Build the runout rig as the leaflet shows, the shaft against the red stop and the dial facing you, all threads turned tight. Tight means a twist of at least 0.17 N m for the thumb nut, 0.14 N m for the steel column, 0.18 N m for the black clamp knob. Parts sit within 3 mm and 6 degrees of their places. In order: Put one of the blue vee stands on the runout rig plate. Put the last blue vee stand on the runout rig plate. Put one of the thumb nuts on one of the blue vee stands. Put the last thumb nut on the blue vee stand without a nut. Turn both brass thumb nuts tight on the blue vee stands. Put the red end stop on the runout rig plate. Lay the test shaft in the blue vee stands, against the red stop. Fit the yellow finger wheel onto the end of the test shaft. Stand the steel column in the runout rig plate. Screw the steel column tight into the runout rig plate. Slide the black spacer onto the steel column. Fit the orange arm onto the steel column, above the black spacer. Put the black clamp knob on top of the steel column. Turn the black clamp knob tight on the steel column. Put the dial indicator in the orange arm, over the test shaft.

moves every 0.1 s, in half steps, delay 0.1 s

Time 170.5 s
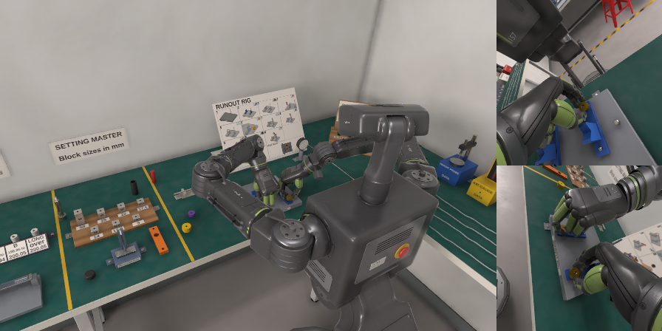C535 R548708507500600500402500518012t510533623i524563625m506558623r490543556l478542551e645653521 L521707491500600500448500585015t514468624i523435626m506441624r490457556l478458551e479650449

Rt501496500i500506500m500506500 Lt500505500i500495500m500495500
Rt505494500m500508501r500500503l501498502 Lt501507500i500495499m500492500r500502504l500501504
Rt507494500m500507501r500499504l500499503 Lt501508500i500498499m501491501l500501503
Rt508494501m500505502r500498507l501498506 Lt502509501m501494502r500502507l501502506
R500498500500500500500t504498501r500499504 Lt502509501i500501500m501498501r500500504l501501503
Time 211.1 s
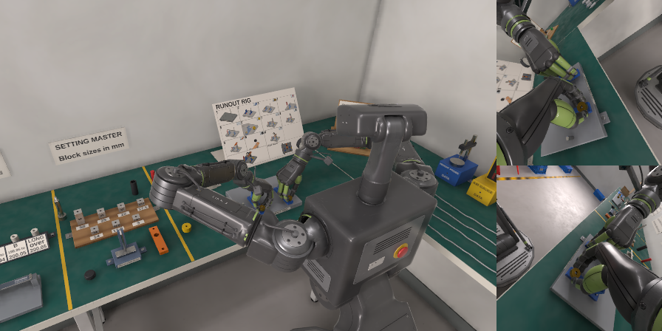C535 R547708506500600500423500437016t514531624i523563625m506561625r490543556l478542551e639655522 L520709490500600500417500445015t518468624i524437625m506439624r491460559l479460554e460634419

Rt509518493i499488496m500496498 L503494498501538497500t498478492i498513496m500507497r500499498l500499498
Rt508520493 L505494497501538497500t496480492i498512496l500499498
Rt508521493i498487496m500495498 L503494498500536500500t495480493m500505498
Rt509523491i497486495m499494498 L503494498500536500500t494481493i499511496r499499499
Rt509524491i497485495 L504494495500538500500i499512496e513514530
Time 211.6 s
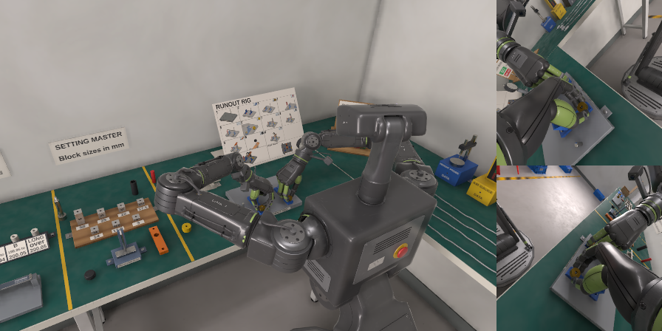C535 R547708506500600500423500437015t514532624i524563625m506561624r490543556l478542551e639655522 L520708490500600500403500476015t520468624i523436625m505440624r491459557l478459551e461642424

L504494495500538500500t493480493i499513496r499499499
L503496498500538500500
L502496499501534502500t492478492i498510497m501508497r500498499
Rt509522492i498486495m501495498 L501496502501520502500
Lt491480492i499509497
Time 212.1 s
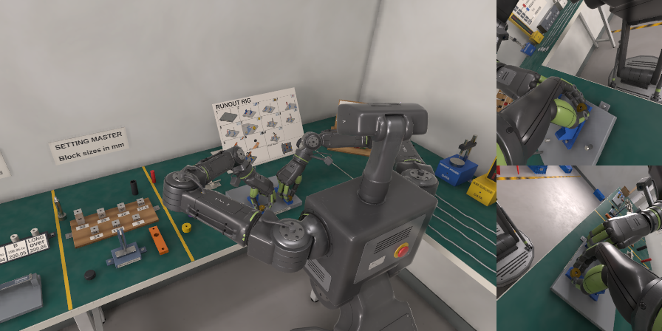C535 R548708506500600500423500437015t514532624i523563625m505561625r490543556l478542551e639654522 L520708489500600500400500507014t520468624i524439625m505438625r490458556l478458551e464645430

Rt509520492i498487495m500496498
Rt509520493 Lt493482493i499509497m500507497
Ri499488496m500497499 Lt496487496i499506498m500505498
Rt509521493i499487496m500496499 Lt500496499i499502499m500501499
Rt509522492i498486495m500495498 Lt501501500i500499500m500499500
Lt501503500i500497500m500496500
Lt500505500i500495500m500494500
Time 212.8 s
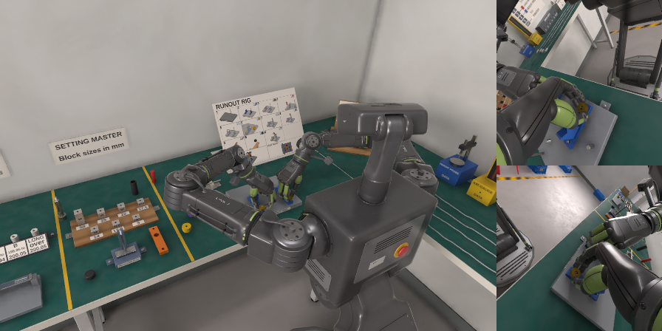C535 R548708506500600500423500437015t514532624i524563625m506561625r490543556l478542551e639654522 L520708490500600500400500510018t516470624i524437625m506437625r490457556l478458551e464645431

Rt509520493i498487495m500496498 Lt499506500i499494500m500493500r500501502l501502503
Li499496500m500496500r500502506l500502505
Lt499502500r500502504l500501504
Rt509521492i498486495m500495498 Lr500502506l500500502
Rt509523492m500494498 L499498496500494500500r500501505l501500502
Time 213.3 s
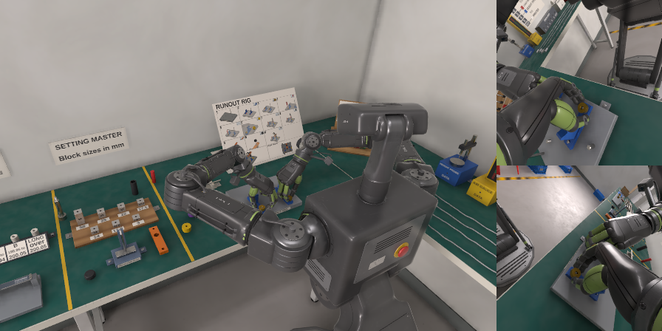C535 R548708506500600500423500437015t514532624i523563625m506561624r490543556l478542551e639654522 L520708490500600500400500510031t516476624i523431625m506430625r490459560l478460555e464645431

Ri498485495 L501500494500484500500e494490487
L501500497500464500500
L501498497500446500500r500500502l500500502
L499498496500440500500r500500501
Rt509521492i498486495m500495498 L502498496500444500500l500500502e489470469
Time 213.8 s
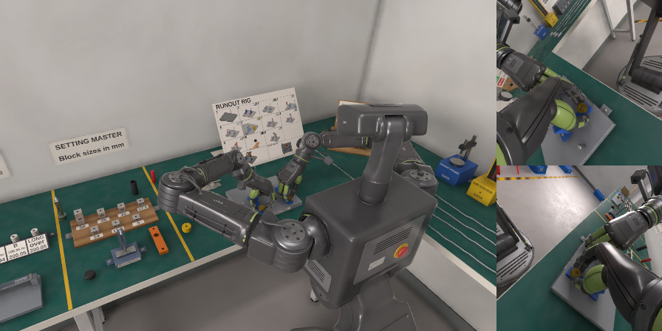C535 R548708506499600500423500437015t514532624i523563625m506561625r490543556l478542551e639655522 L520708490500600500401500484031t515476624i523431625m506430625r490460565l479460557e461643426

L502496496502468499500
Rt509520493i499487495m500496498 L501496497502490499500
Rt509519493
hold
Lt500495500i500505500m500505500
L503498498
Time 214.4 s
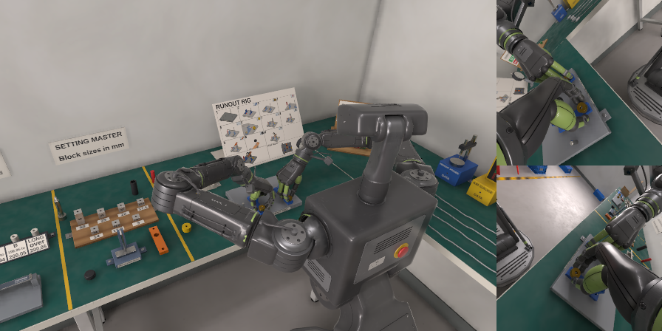C535 R548708506500600500423500437015t514532624i524563625m506561624r490543556l478542551e639655522 L520708490501600500409501459031t515476624i523431625m506430625r490460566l478460559e460639421

Rt509521492i497487495 Lt500495500i500505500
Lt500495500i500505500m500505500
Li500504500
Rt509522492i498486495m500495498 Lt500492498i500503499m500503499
Rt509523492i498485495m500494498 Lt502480493i499509497m500508496r500500497l501500498
